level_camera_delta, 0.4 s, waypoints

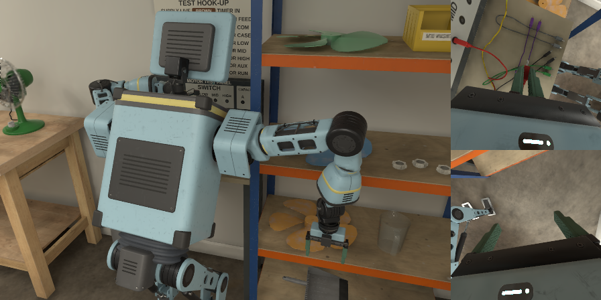R 329 898 965, 1 100 -1, 93 -1 -37, 110. L -148 625 1536, 50 86 -8, -16 0 -99, 11. Base. Camera 1611, -1 44 90, 100 3 0

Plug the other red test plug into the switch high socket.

R500500500 L548466521502432489489 B500500500
